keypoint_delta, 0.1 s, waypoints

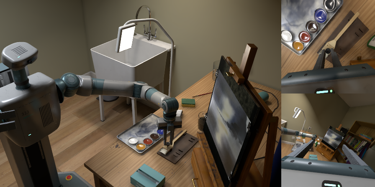R -419 550 697, 91 7 42, 42 -33 -85, 128. L 146 1082 1155, 0 100 0, 99 0 11, 24. Base. Camera 1147, 0 54 84, 100 1 0

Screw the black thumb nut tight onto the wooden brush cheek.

R500500500 L500502500495500500505499501 B500500500
